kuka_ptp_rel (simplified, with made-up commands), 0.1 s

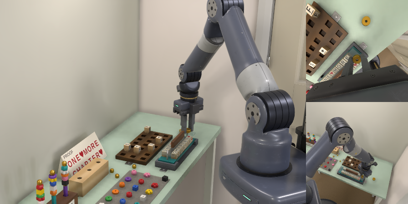R joints 89 51 88 0 41 168, 67 -465 65, 0 0 -100, -98 -22 0, 24. Torso joints 532. Base. Camera 940 1095 836, -40 -85 -35, -91 42 2

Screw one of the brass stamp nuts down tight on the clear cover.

GRIP(34.3)
